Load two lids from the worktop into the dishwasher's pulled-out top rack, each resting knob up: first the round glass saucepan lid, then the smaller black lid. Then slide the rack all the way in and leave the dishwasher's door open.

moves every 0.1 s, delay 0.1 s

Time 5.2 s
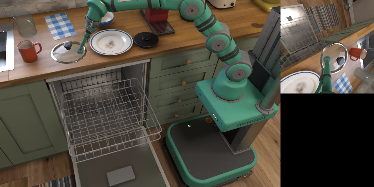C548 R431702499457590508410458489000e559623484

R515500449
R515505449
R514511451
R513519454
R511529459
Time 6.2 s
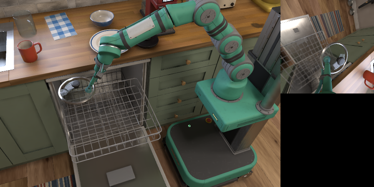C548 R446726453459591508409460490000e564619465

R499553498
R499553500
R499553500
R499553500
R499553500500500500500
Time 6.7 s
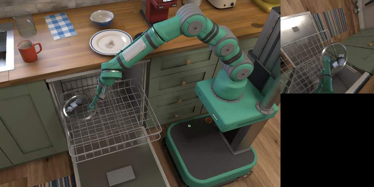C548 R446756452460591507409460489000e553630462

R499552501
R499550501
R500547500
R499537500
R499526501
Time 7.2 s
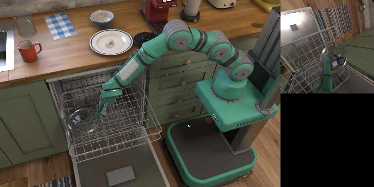C548 R446785452461592507408462489000e543647460

R499512501
hold
hold
hold
hold
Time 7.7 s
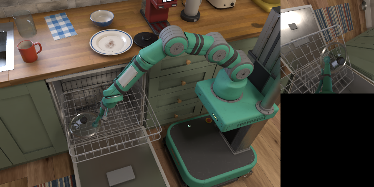C548 R446792452460592507408461489000e540652460

hold
R498498500
R497498501
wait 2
R499499500500500502500
hold
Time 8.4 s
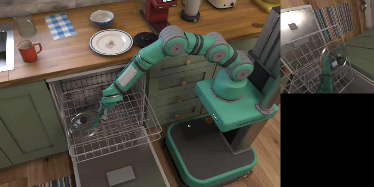C548 R446792452460591507409461489000e540652460

R499504500
R498514500
R498525500
R499533501
R499534501
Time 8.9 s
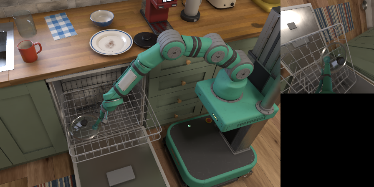C548 R445800452460591507409461489000e538656459

R499532500
R498525500
R498518500
R498511500
R499508500
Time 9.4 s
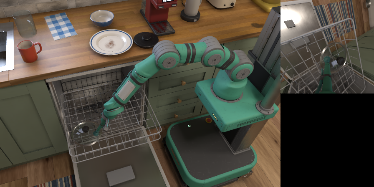C548 R445815452460591507409460490000e535669458

R499506501
R499503501
R499503501500500499530
hold
hold
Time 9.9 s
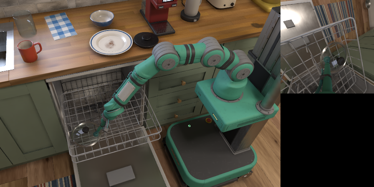C548 R445816452459591506409460490000e534671459

hold
hold
R501498500
hold
Re496499498
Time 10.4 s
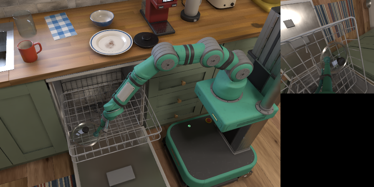C548 R445817452460591507409460490040e534671459

hold
hold
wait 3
R502499500
R503499500
hold
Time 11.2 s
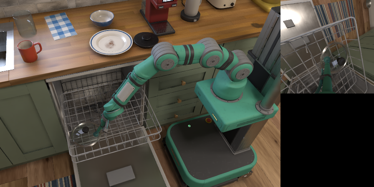C548 R445817452460591507409460489040e534671459

hold
hold
R504489500503499500500
R509478499507497500500
R514465499510494500500
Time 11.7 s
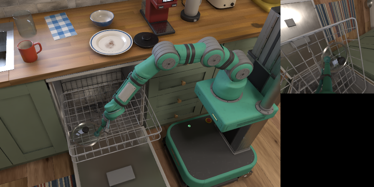C548 R447814452460591509409461487040e535669458

R520458503512493499500
R522452508514492499500
R524452513516492499500
R524453517516492499500
R523454521515492499500
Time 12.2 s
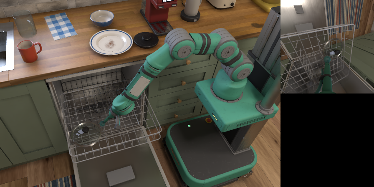C548 R458791456457586526413467464040e547651454

R522456522515493499500
R521461520514494498500
R516469516510495499500
R511477512507497499500
R509483509505499499500
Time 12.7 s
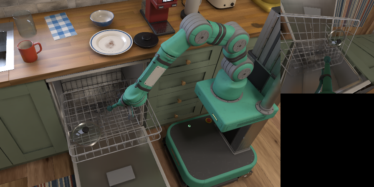C548 R468770466453579539418478447040e560634455

R508484508503500500500
R512476512503500500500
R517467517
R521460521502501500500
R522456523503501501500
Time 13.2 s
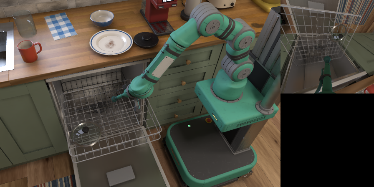C548 R475756473453577543419481445040e569625459

R523455523503501501500
R523455523503501500500
R523455523504502499500
R522457522504502500500
R519463519
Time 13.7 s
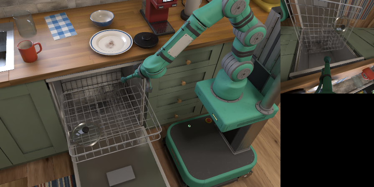C548 R488732486452574547418483445040e590610467

R516469516
R511478511501502499500
R507485508500502498500
R508483510497503498500
R512477515494505497500
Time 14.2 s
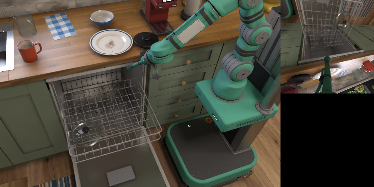C548 R495718493454574549417484446040e604604472

R517470523491507496500
R521467530489508495500
R523469537488508494500
R522473541488508493500
R520479544488508494500
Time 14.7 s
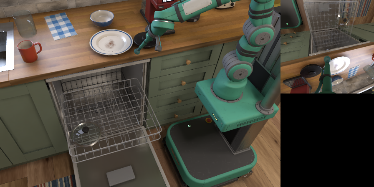C548 R505702509466586538410482461040e619599477

R518485546488509494500
R517491548488509494500
R516496549488508494500
R515500549489507494500
R513502547490507494500
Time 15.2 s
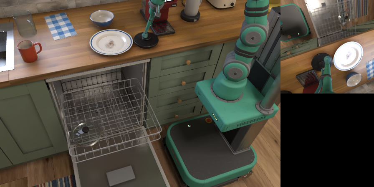C548 R515696536481596519403484480040e615599481

R510502539491507495500
R508502529494505496500
R505501516497503498500
hold
R500499500501500500500
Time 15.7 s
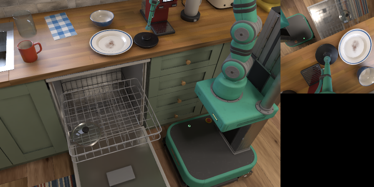C548 R519698552489599507401489491040e604601492

hold
hold
hold
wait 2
R499499499
hold
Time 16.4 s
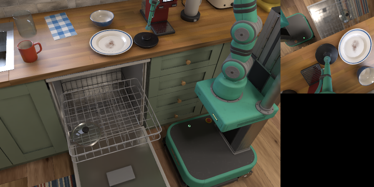C548 R519697552489599508401489491040e604601492

hold
hold
R499509501500500500460
R498519502
R497525502
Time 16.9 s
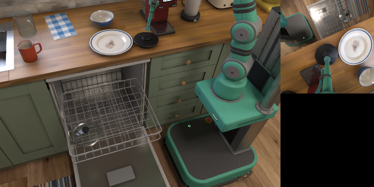C548 R518700552489599508401489491040e604601492

R496525502
R497521502
R499515501
R499511500
R499508500
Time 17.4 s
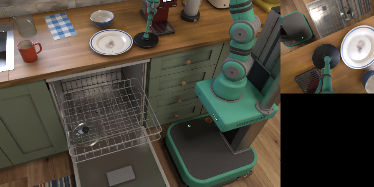C548 R517712553489599508401490491000e600603495

R500505500
hold
hold
R500504500
R500502500
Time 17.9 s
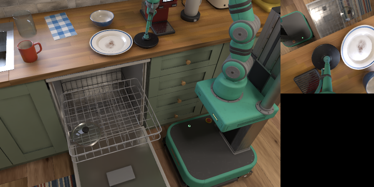C548 R516713553489599507401490491000e598604496

R500493500
R500481499
R498465495
R497459487
R495468471
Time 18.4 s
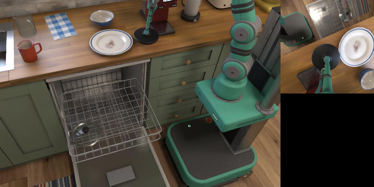C548 R516702551488599508401489491000e601603494

R494481456
R493491448
R492495447
R492498447
R492500447
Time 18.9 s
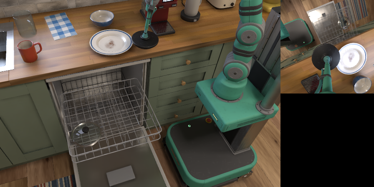C548 R513694525489599509401490491000e609600484

R492502447498500499500
R492506448
R492514450
R492522453
R492532459
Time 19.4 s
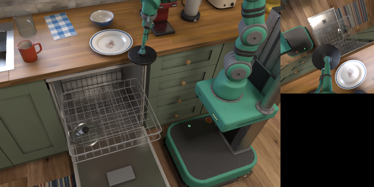C548 R510699496490599508401491491000e610599479

R493540466
R494546476
R494550484
R496553491
R496553496
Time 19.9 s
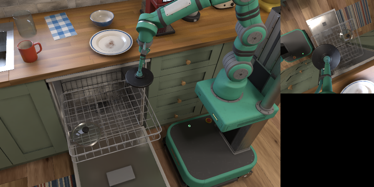C548 R507723481491599507401491491000e601602477

R497553498499500500500
R497554499
R497554500
R497553500
R498553499
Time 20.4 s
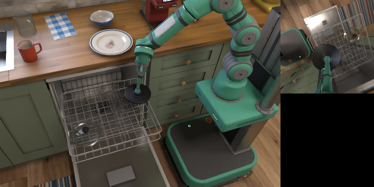C548 R506754481491599506401492491000e584611477

R498553499
R497551499
R497547500
R498537500
R499526500
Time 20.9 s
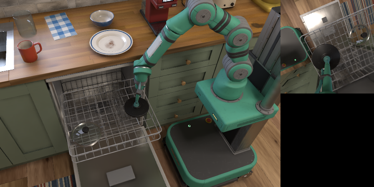C548 R504782480491599507401492491000e566625476

R499513500500500500500
hold
hold
R500499500
R500501500
R499509500
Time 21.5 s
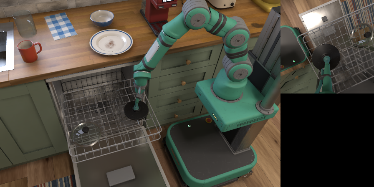C548 R504787480491599506401492491000e562629476

R499519500
R499530500
R500536500
R499536500
R500532500
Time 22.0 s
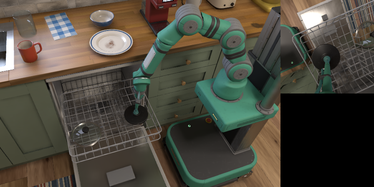C548 R504799480492599506401492491000e555638476

R500523500
R500514500
R499509500
R500508500
R500505500
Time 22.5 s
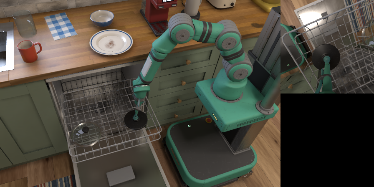C548 R504811480491599506401492491000e549647476

R500503501500500500530
hold
hold
hold
hold
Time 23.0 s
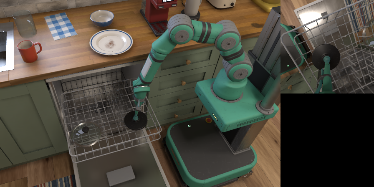C548 R504812480491599506401492491040e549648476

hold
hold
hold
R501489499502497501500
R501477498504494503500
R500467495507492504500
